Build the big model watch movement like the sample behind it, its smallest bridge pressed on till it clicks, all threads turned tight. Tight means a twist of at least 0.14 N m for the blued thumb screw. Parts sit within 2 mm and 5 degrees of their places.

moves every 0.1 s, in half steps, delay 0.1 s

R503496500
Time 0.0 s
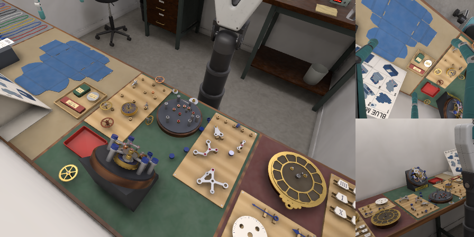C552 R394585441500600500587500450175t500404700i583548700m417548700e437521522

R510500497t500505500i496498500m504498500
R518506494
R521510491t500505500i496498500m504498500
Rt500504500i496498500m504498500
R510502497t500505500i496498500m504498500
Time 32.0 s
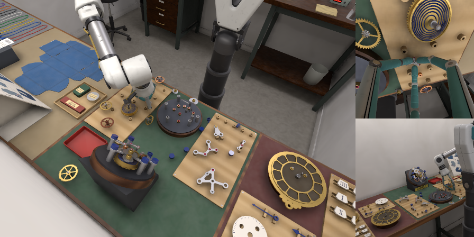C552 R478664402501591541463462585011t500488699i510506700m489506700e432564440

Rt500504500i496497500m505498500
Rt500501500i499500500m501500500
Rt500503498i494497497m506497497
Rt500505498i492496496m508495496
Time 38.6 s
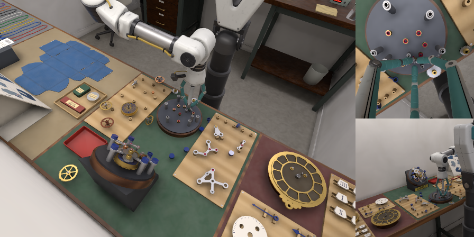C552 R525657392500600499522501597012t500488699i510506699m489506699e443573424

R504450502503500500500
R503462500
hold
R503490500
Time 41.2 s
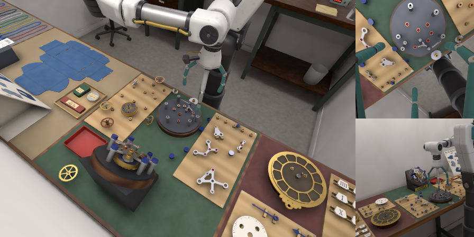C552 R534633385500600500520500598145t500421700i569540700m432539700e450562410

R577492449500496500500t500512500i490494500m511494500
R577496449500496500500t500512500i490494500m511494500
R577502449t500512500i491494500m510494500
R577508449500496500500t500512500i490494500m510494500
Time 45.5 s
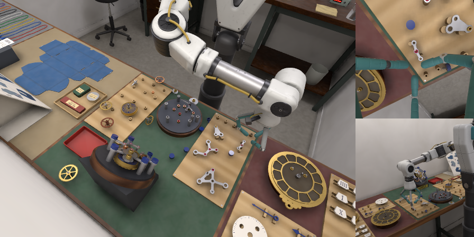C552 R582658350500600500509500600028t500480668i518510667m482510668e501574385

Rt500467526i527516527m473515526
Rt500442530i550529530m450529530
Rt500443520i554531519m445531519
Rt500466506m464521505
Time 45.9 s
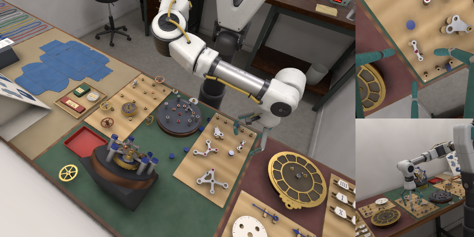C552 R582658350500600500509500600123t500431698i558534699m442533698e501574385

hold
Rt500492498i504502499m496502499
Rt500493499
Rt500501499i498499499m503499500
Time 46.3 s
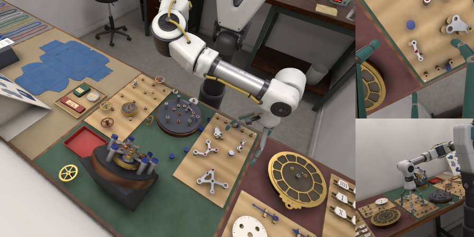C552 R582658350500600500509500600175t500406700i583547700m417548699e501574385

R501498502i495498500m505497500
R501496502t500507500i494497500m507496500
R500494500t500505500i491495500m509495500
R498494501t500507500i494496500m506497500
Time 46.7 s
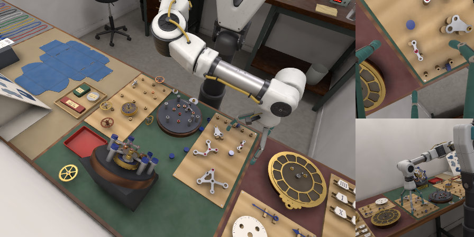C552 R582658350500600500509500600165t500411700i577545700m424544699e501574385

R498494501501502502500t500511500i492495500m508496500
Rt500512500i495497500m506497500
R500494500t500512500i491495500m509495500
R500494500500502500500t500502500i497498500m503498500
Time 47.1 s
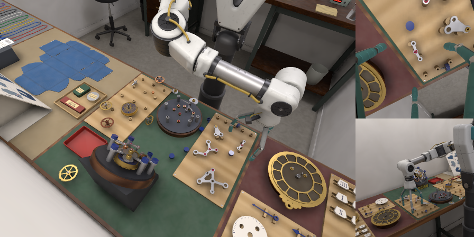C552 R582657350500600500510500599141t500425700i568539699m433539699e501574385

Rt500505501i491495501m509495501
R498494501t500504500i497499500m503498500
R498494501498502501500t500510500i493496500m507496500
R497494500t500510499i491495499m509495499
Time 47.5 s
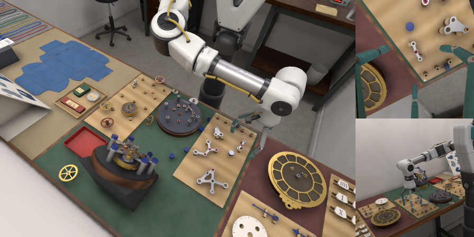C552 R582656350500600500511500599125t500432700i560535700m441534700e501574385

R497494500500504500500t500511500i490494500m510494500
Rt500512500i490494500m510494500
R498494501t500512500i489494500m511494500
R500496500500502500500t500512500i490494500m510494500
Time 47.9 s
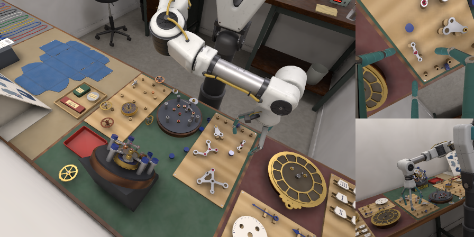C552 R581656350500600500512500599097t500446700i548528700m452528700e500573385

R500494500t500512500i490494500m510494500
R500494500t500512500i490494500m510494500
R498494501500502500500t500512500i490494500m510494500
Rt500506500i490494500m510494500
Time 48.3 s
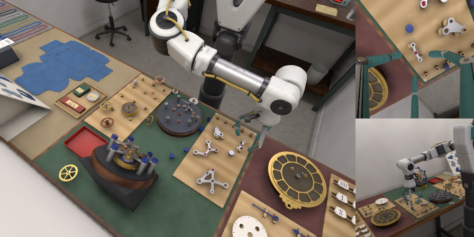C552 R581655350500600500513500599066t500462700i535520699m466520699e500573385

R498494501500502500500t500505500i490494500m510494500
R498494501498502501500t500507500i490494500m510494500
Rt500512500i489494500m510494500
R498494501500502500500t500511500i496497500m504497500
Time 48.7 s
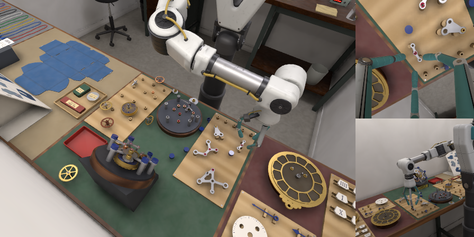C552 R580655350500600500514500599041t500472700i523513700m478513700e499573385

R498496501500502500500t500505500i496498500m504498500
R500494500t500502499i496498499m504498499
R500496500500502500500t500505499i491495498m509495498
Rt500502500i499499500m501499500
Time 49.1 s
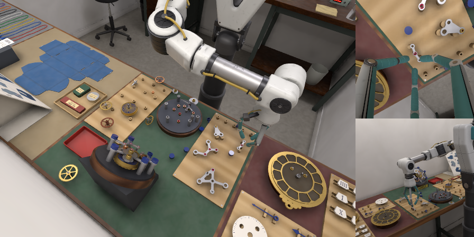C552 R580654349500600500515500599025t500480699i516509699m484509699e499572385

Rt500500501i502501501m498501501
hold
Rt500499500
Rm499501500
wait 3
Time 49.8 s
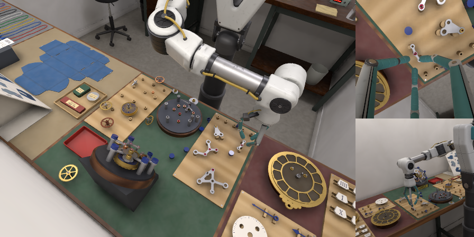C552 R580654349500600500516500599025t500481699i516509700m483510699e498572385

R500502500
R497506500
R494510499
R494512499
R494512499
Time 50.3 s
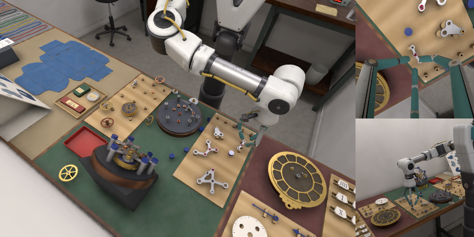C552 R579655349500600500516500599025t500481699i516509700m483510699e498573385

R494512499
R493512498
R493514498
R493514498
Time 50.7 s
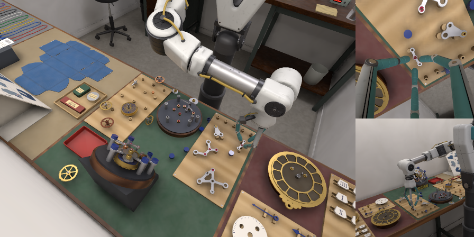C552 R578657349500600500516500599025t500481699i516509700m483510699e498574386

R494514499
R497512500
R500512500
R501512502
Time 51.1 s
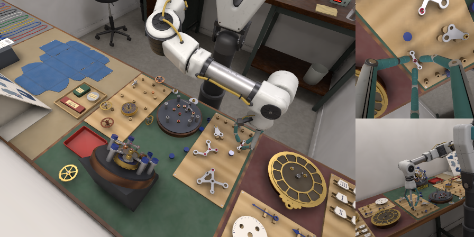C552 R577659348500600500516500599025t500481699i516509700m483510699e497575386

R503512500
R503510500
R503508500
R501508502
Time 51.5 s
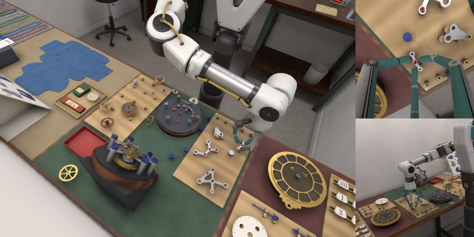C552 R577661348500600500516500599025t500481699i516509700m483510699e497575387

R501508502
R501510502
R501498502
hold
Rt500499501
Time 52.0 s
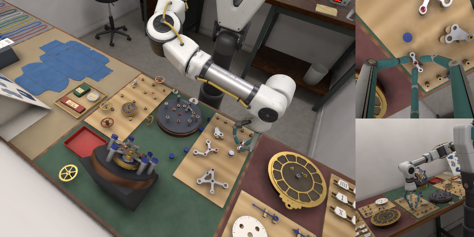C552 R577662348500600500516500599025t500481699i516509700m483510699e497576387

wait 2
Rt500499500
Rt500501500i499499500m501499500
Rt500505500i495497500m504497500
hold
Rt500506500i495498500m504498500
Rt500506500i495498500m504498500
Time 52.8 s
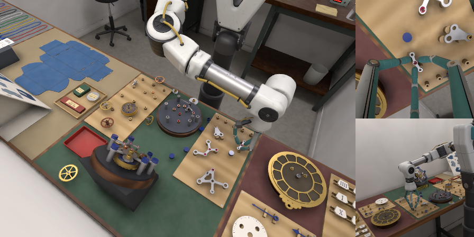C552 R577662348500600500516500599018t500485700i513507700m486508700e497576387

Rt500506500i495497500m504498500
Rt500506500i500499500m504498500
Rt500500499m505497500
R501502502t500499499i500500499m505497499
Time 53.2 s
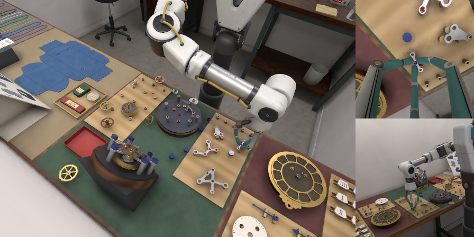C552 R577662348500600500516500599009t500491700i510506700m490506700e497576387

Rt500503499i496498499m502499499
R501500502t500508498i491495497m506497497
Rt500510498i489494496m509496496
R503500500t500507498
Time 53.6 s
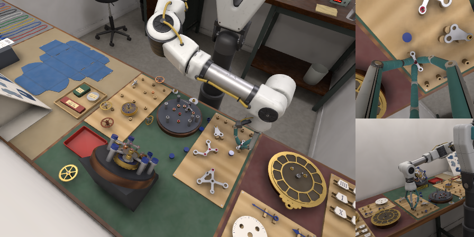C552 R577662348500600500516500599006t500492699i511506700m492504699e497576387

Rt500505498i491496497
Rt500506497i490495496m509496496
Rt500507498i489494496m510495496
Rt500508497i487493495m512494495
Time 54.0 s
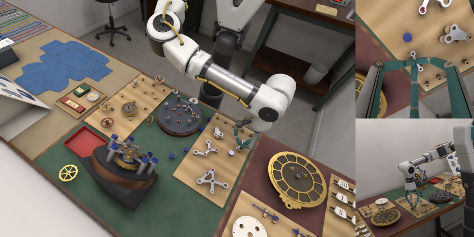C552 R577662348500600500516500599002t500495698i508504699m493503698e497576387

hold
hold
hold
R501500502
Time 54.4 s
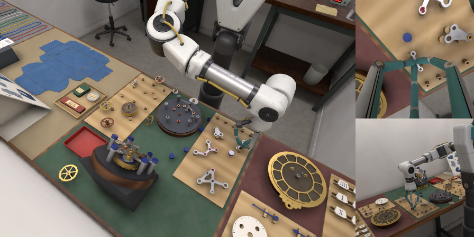C552 R577662348500600500516500599001t500495698i508505699m493503698e497576387

R501498502
R501496502
R503494500
R503492500
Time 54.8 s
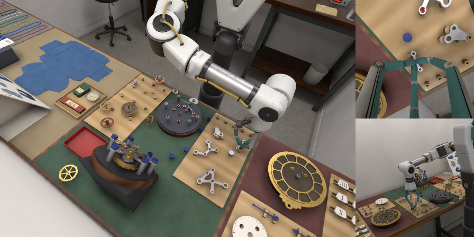C552 R577662348500600500516500599001t500496698i508505699m493502698e497576387

R503490500t500508497
R504488502
R501486502
R501486502
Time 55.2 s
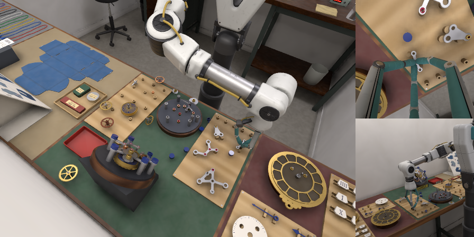C552 R577661348500600500516500599001t500496698i508505699m493502698e497575387

R501488502
hold
hold
hold
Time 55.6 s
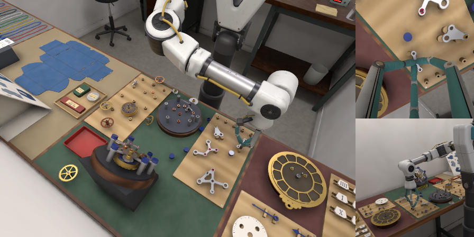C552 R577659348500600500516500599001t500496698i508505699m493502698e497574386

hold
R495486506
R487476515501496502500
R468466530500492503500
R448464547500486503500
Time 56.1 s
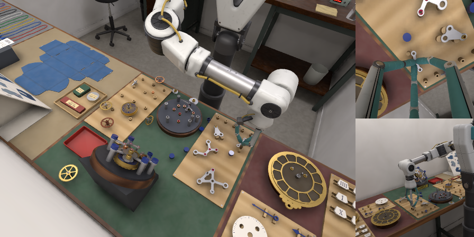C552 R576658349500600500516500599001t500496698i508505699m493502698e496574386

R426464564500482503500
R410464579500478503500
R397468589500476503500
R391472594501476504500
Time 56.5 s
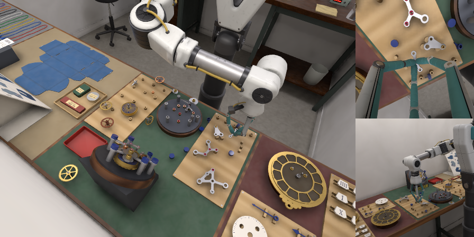C552 R566652357499600499507501600001t500496698i508505699m493502698e484570389

R389482598502474503500
R389488598502474503500
R390496597502474503500
R393500594501476504500
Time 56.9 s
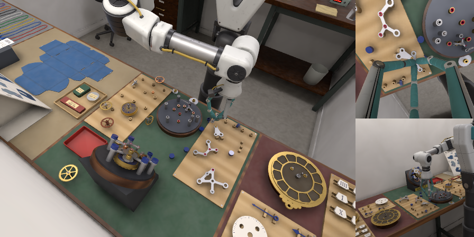C552 R548649372498600499493501600001t500496698i508505699m493502698e465567398

R404510586501478504500
R417518576501480504500
R437522559502484503500
R453524544502486503500
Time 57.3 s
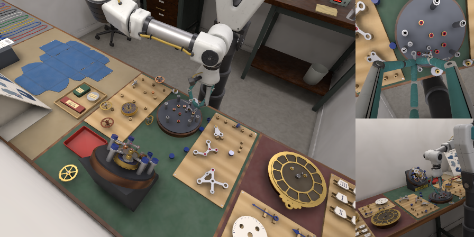C552 R532650386496600498481501598001t500496698i508505699m493502698e450564410

R474518525
R488510514
hold
hold
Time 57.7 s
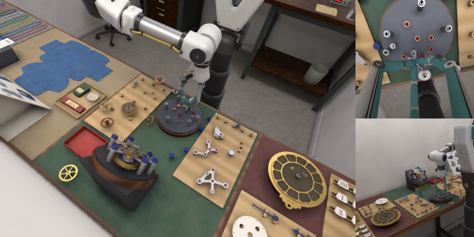C552 R526653391495600499475500597001t500496698i508505699m493502698e446565416

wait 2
R502500499
R502502499
R502506499
R501506502
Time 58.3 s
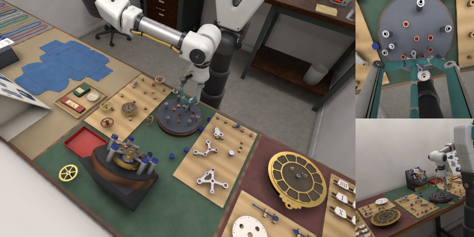C552 R526654391495600499475500597001t500496698i508505699m493502698e446565416

R501506502
R501506502
R503506500
R503506500
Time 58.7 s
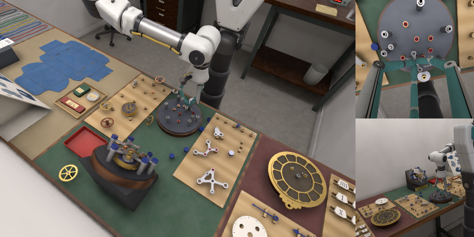C552 R525655392495600499475500597001t500496698i508505699m493502698e446565416

hold
R504504502t500508497
Rt500505499i491494497m508497497
hold
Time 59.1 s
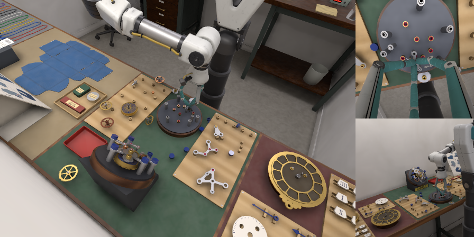C552 R525656391495600499475500597001t500496698i508505699m493502698e446566416

Ri491494496m509497497
Ri491495496m508498497
Rt500505498
Rt500500499i496498498m504500499
Rt500492500i503502499m496505500
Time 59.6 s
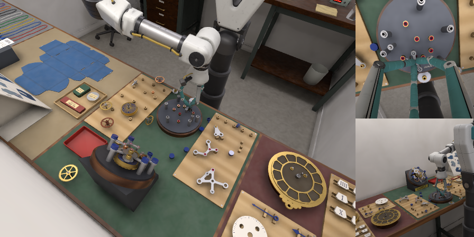C552 R525656392495600499475500597001t500495699i508504699m493502698e446566416

Rt500486501i508505500m491508501
Rt500487501i510506501m490508501
Rt500493501i507504501
hold
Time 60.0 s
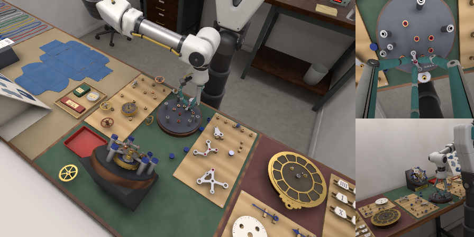C552 R525656392495600499475500597021t500482699i514508699m486508699e446566416

hold
hold
R500492500501500494500m501500500
R500488500503500490500
R497488500
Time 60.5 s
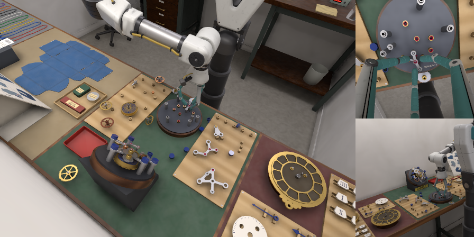C552 R526656392496600499475500597027t500481700i517510699m483510699e446566416

R496492501
hold
hold
hold
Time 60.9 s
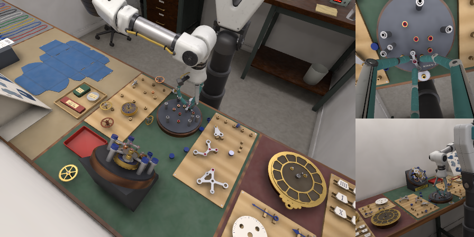C552 R525655392499600500475500597026t500481700i517510699m484510699e443565419

Rt500503500i498499500m502498500
Rt500505500i496498500m504497500
Rt500505500
Rt500505500i496497500m504498500
Rt500505500i496497500m504498500
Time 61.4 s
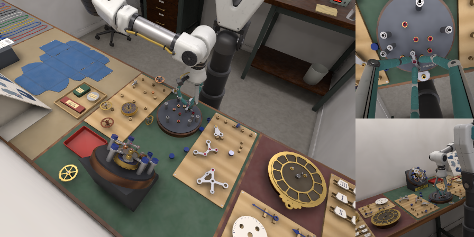C552 R525655392499600500475500597018t500485700i514508699m487508699e443565419

R503500500t500505500i496497500m504498500
Rt500505500i496498500m504498500
Rt500505500i496498500m504498500
Rt500505500i496498500m504498500
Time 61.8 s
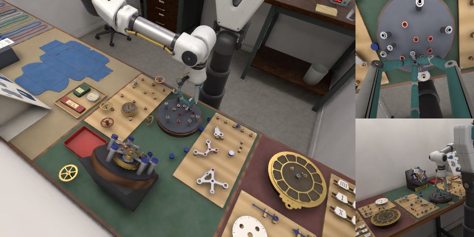C552 R525655392499600500475500597007t500491700i509505699m491505699e443565419

Rt500504500i496498500m504498500
Rt500503500i496497500m504497500
Rt500504499i496498499m503497499
Rt500507497i493496497m506496497
Rm506496497
hold
Rt500506498
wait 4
R504500502
hold
hold
Rt500505498
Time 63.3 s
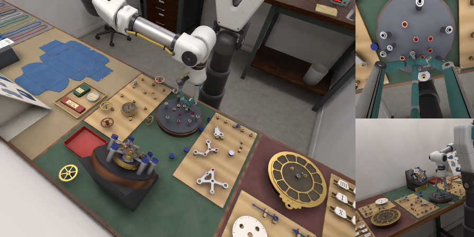C552 R525655392499600500475500597000t500496700i505504700m495504700e443565419

R503502500
R503506500
R503508500499500498500i495497498m505496498
R503510500
R503512500t500510496i489493495m511493495
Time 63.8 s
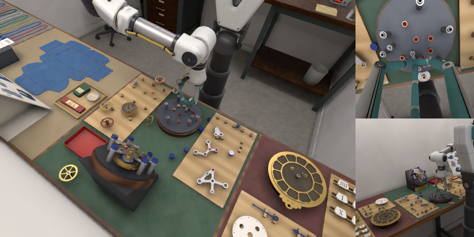C552 R525656392500600500475500597000t500496700i505504700m495504699e443565420

R503514500t500515494i482489492m517489492
R503518500t500515494m518488492
R503520500t500514495i483489493m516489493
R503498500t500515494i482489492m517488492
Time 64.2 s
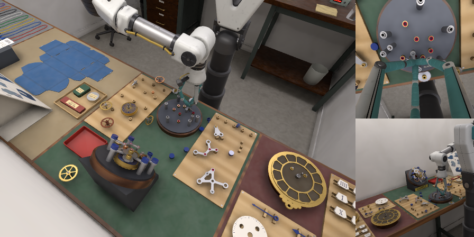C552 R525656392500600499475501597000t500497699i505504699m496504699e443566420

hold
hold
hold
hold
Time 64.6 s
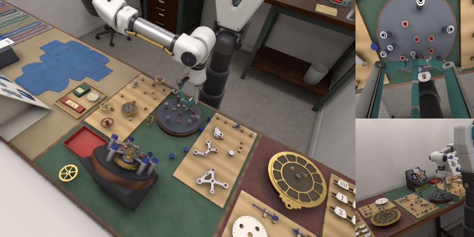C552 R525656391500600500475500597000t500497699i505504699m496504699e443566420

hold
Rt500514495i483489493m516489493
R501504502t500505499i494496498m505496498
R501506502t500504499i495497499m504497499
R501510502t500505498i494496498m505496498
R501514502t500510496i488492495m512492495
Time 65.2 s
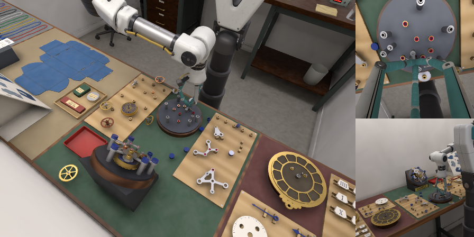C552 R525656392500600500475501597000t500497699i505504699m495504699e443566420

R501516502t500515494i482489492m517489492
R503498500m518488492
hold
hold
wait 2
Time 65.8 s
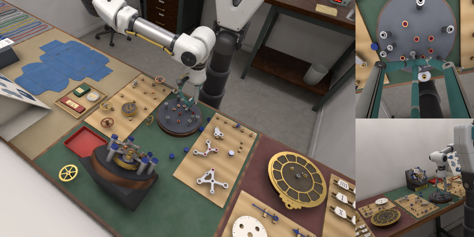C552 R525656392500600500475500597000t500497699i505504699m496504699e443566420

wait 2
R501502502t500509497i490493496m510493496
R501506502t500504499i495497498m504496498
R501508502m504497498
R503512500t500508497i490494496m509494496
R503514500t500513495i484490493m516490493
R501518502t500515494i482489492m518488492
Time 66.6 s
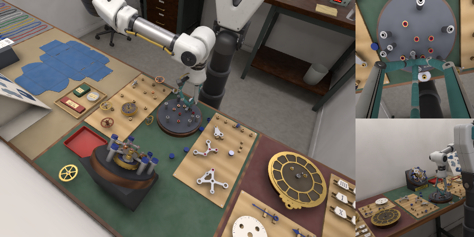C552 R525656392500600499475501597000t500497699i505504699m495504699e443566420

R503498500
hold
hold
hold
hold
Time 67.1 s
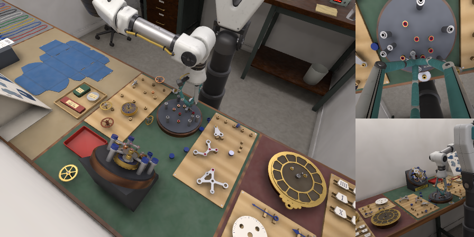C552 R525656392500600500475500597000t500497699i505504699m496504699e443566420

hold
R501500502t500513495i484490493m515490493
R501504502t500504499i495497498m504496498
R501506502m504497498
R501510502t500506498i494496498m506496498
R503512500t500511496i487492495m513492495
R503498500t500515494i482489492m517489492
Rm518488492
